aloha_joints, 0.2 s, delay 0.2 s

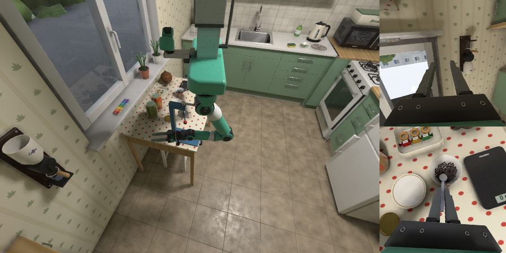R joints 78 8 97 -154 84 -40, 183 -563 100, 49 -24 -84, -56 -82 -10, 8. L joints 6 -38 136 5 -14 -5, 318 228 285, 99 8 -10, -8 100 0, 38. Torso joints 324. Base. Camera 28 905 1174, 5 -66 -75, -100 -7 0
[0.106, -0.662, 2.373, 0.096, -0.243, -0.094, 0.47, 1.365, 0.141, 1.692, -2.691, 1.463, -0.700, 0.10, 0.324, 0.000, 0.000, 0.000]

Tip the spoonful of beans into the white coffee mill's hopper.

[0.113, -0.662, 2.374, 0.118, -0.244, -0.117, 0.47, 1.288, 0.293, 1.485, -2.774, 1.541, -0.470, 0.00, 0.324, 0.000, 0.000, 0.000]
